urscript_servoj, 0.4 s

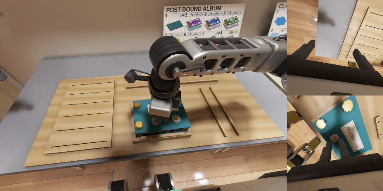R joints 79 32 -84 129 -97 95 24, 297 -77 122, 0 0 -100, 95 -31 0, 22. L joints 106 72 -97 89 -85 99 16, 434 435 215, 0 0 -100, -1 -100 0, 110. Torso joints 397. Base. Head -7 52. Camera 115 -9 464, 61 -8 -79, -12 -99 0
servoj([1.3872, 0.5649, -1.4728, 2.2557, -1.6923, 1.6651, 0.4222]) # right
rq_move(203) # right
servoj([1.8475, 1.2589, -1.6858, 1.5549, -1.4850, 1.7233, 0.2839]) # left
rq_move(0) # left
set_torso([0.397])
set_base([0.000, 0.000, 0.0000])
set_head([-0.1230, 0.9045])

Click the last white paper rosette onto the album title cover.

servoj([1.4484, 0.8098, -1.3737, 2.2737, -1.5661, 1.7051, 0.2021]) # right
